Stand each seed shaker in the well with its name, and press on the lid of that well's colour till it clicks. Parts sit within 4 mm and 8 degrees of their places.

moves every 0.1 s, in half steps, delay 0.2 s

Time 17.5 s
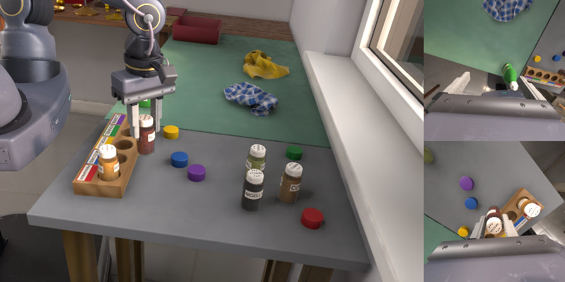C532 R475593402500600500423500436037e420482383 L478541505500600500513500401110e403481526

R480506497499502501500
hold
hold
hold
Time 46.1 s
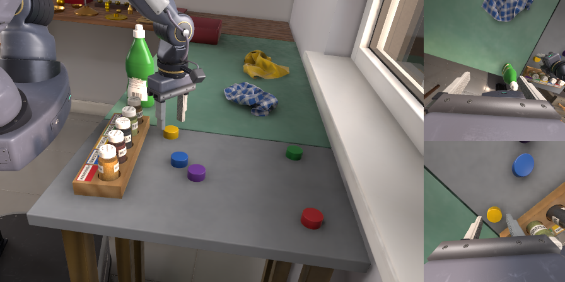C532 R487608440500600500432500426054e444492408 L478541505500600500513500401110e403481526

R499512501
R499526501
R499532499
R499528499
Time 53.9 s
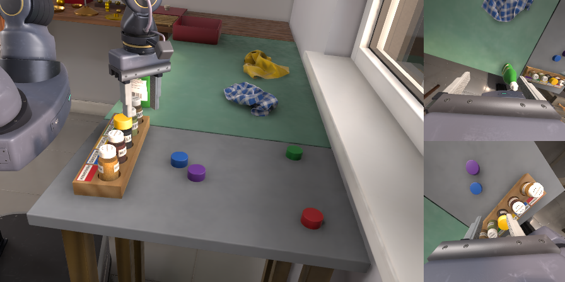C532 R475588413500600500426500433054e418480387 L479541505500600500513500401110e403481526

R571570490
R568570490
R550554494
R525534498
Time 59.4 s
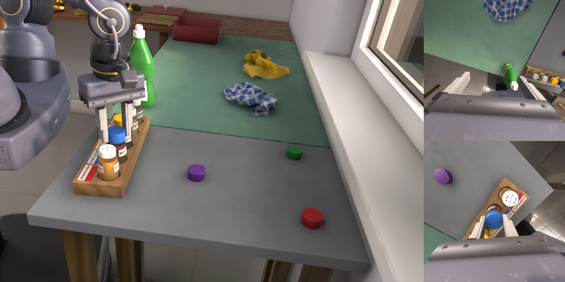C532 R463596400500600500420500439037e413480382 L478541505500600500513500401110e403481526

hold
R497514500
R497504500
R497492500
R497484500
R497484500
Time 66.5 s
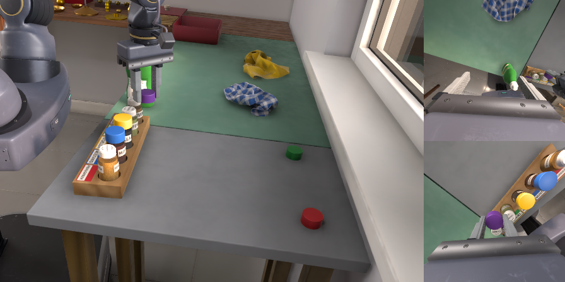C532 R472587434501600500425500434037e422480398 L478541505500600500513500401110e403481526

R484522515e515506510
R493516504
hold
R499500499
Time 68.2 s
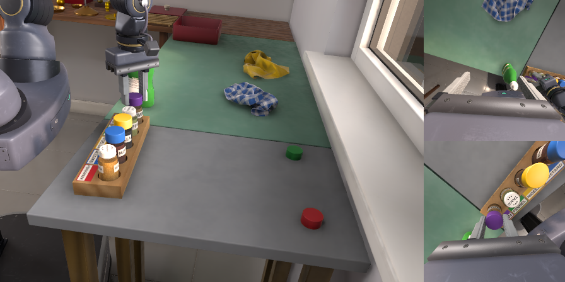C532 R464596442500600500426500432037e426481404 L478541505500600500513500401110e403481526

hold
R499514499500500500500
R499504499
R499492499
R497484500
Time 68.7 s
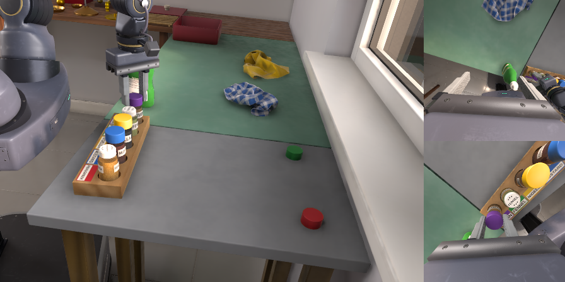C532 R465596442500600500426500432037e426481404 L478541505500600500513500401110e403481526

R497484500
hold
hold
hold
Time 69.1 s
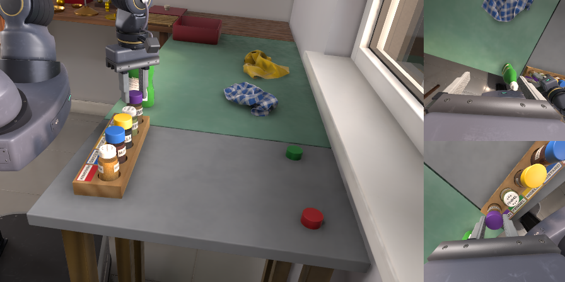C532 R465594442500600500426500432037e424481403 L478541505500600500513500401110e403481526

R497504500
R497510500
R499510499
R499506499500500500517
hold
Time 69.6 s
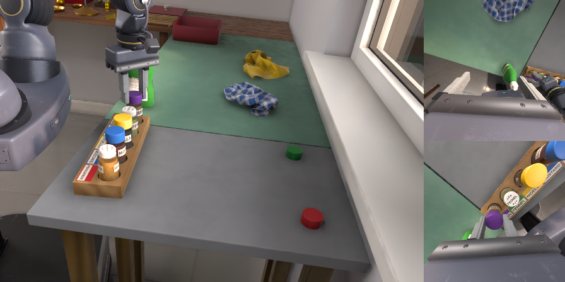C532 R464595442500600500426500432037e425481403 L478541505500600500513500401110e403481526

hold
hold
hold
hold
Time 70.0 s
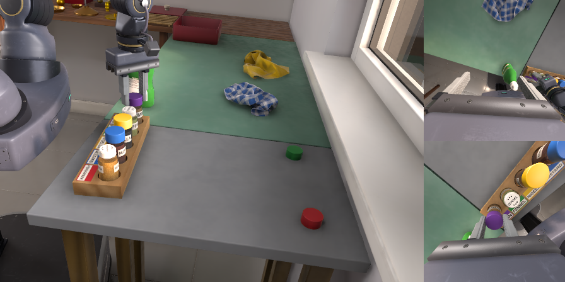C532 R465596442500600500426500432037e425481404 L478541505500600500513500401110e403481526

R499500499
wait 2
R497484500
R499466499
R507452493499498499500
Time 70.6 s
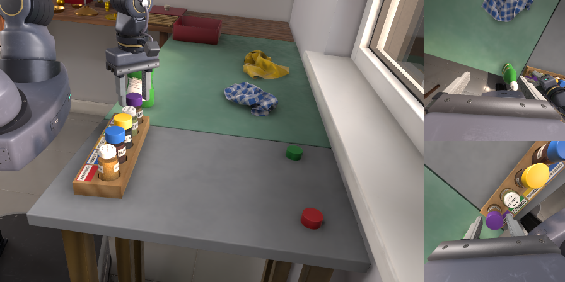C532 R465596442500600500426500432054e425481404 L478541505500600500513500401110e403481526

R519450485
R542472465497496497500
R564498449494492494500
R577514439493488493500
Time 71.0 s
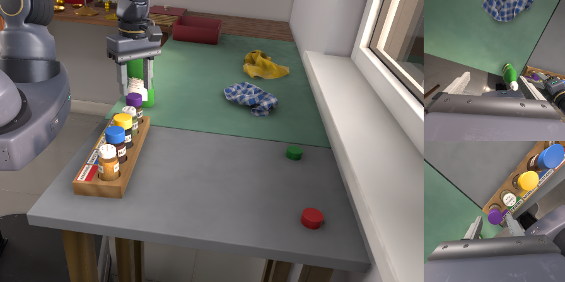C532 R467587441501600499427500432054e421479399 L478541505500600500513500401110e403481526

R580516436493488493500
R582516435493490493500
R584518435493490490500
R583518436493488490500
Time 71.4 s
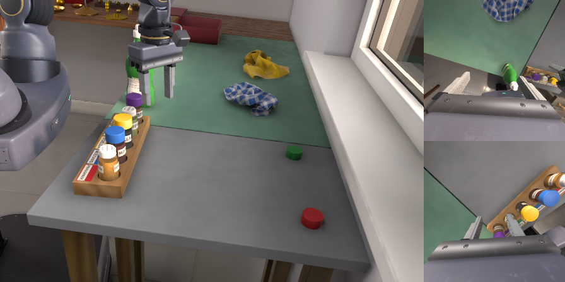C532 R482588428505600495432500426054e427482398 L478541505500600500513500401110e403481526

R583516433494488491500
R584516435494490491500
R584516435493490490500
R582516438493488490500
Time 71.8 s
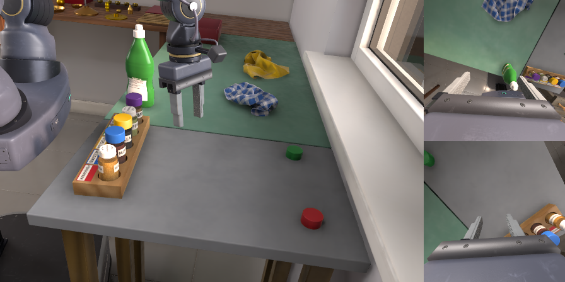C532 R501592414511599491439500421054e436486398 L478541505500600500513500401110e403481526

R583516436494488491500
R583516436494490491500
R582514438494490491500
R582514438495488489500
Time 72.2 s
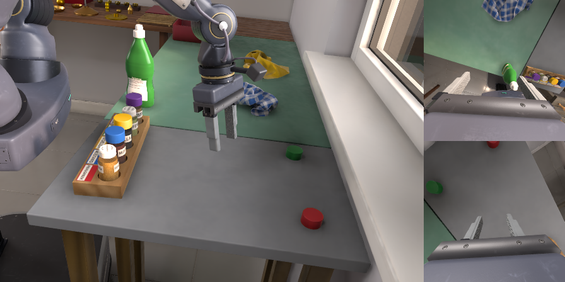C532 R520596400518598488446500416054e446494395 L478541505500600500513500401110e403481526

R580516439495488489500
R583516436496490490500
R580518439496490490500
R580520439496488490500
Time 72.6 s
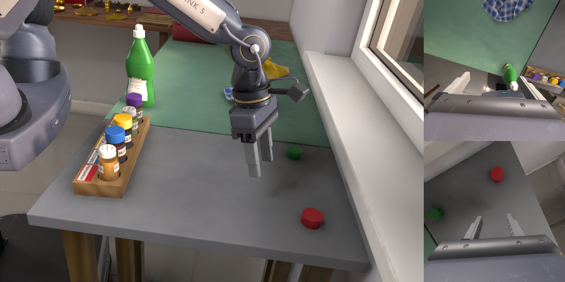C532 R538600386526596486453500412054e456504391 L478541505500600500513500401110e403481526

R573520446496490490500
R553518460496494493500
R533514476499496496500
R514506492
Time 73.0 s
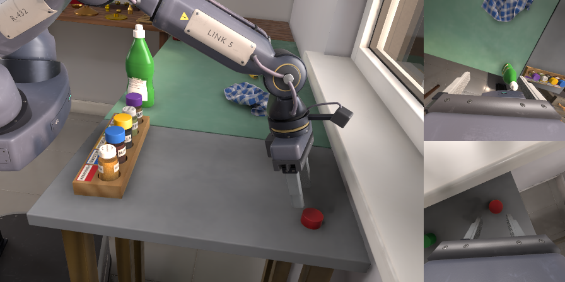C532 R555605373533593486460500408054e465518385 L478541505500600500513500401110e403481526

hold
hold
hold
hold
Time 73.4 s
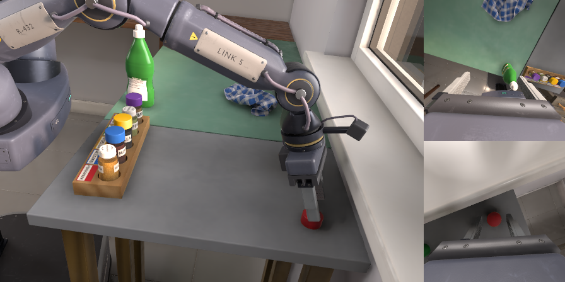C532 R560607369534593486462500408054e467523384 L478541505500600500513500401110e402481526

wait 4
R499512501
R499526501
R499532501
R497528500
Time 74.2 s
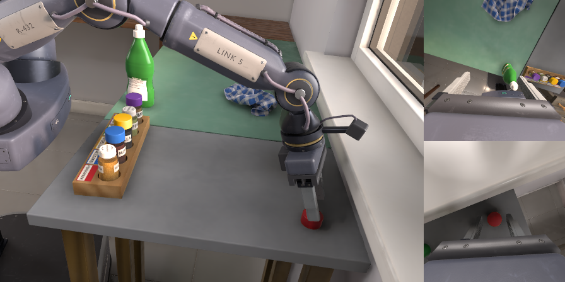C532 R560608370535593486462500408054e467524384 L478541505500600500513500401110e403481526

R497516500
R497504500
hold
R499498501500500500472
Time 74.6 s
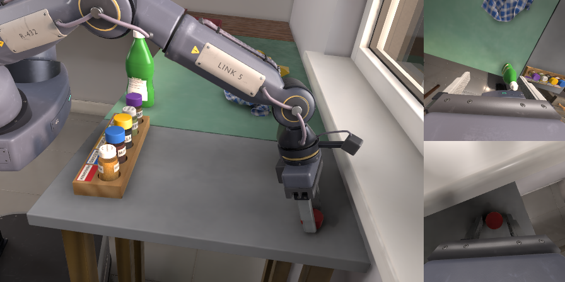C532 R560614370534593486461500408054e469527384 L478541505500600500513500401110e403481526

hold
hold
hold
hold
hold
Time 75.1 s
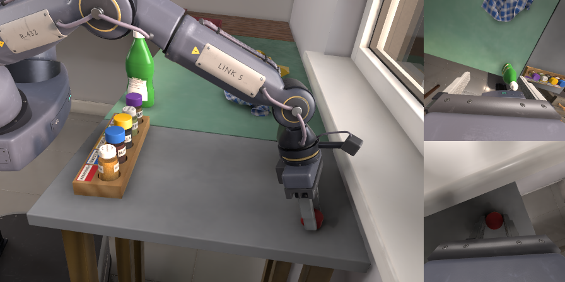C532 R560614370534593486461500408038e469527384 L478541505500600500513500401110e403481526

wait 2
R483488503499502499500
R466476505499506499500
R438466510500514500500
R414462514500520500500
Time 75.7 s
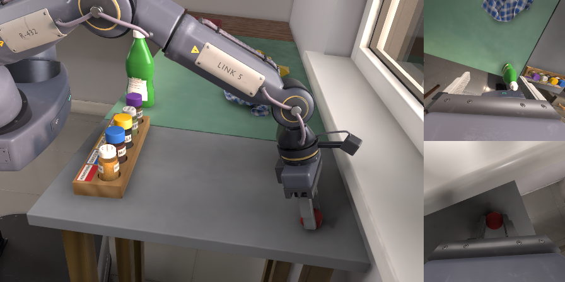C532 R559614370535593485461500408037e468525384 L478541505500600500513500401110e403481526

R398460515500524500500
R391462517501524501500e440418522
R394466517501524501500e440430522
R394466517499526501500e439436526
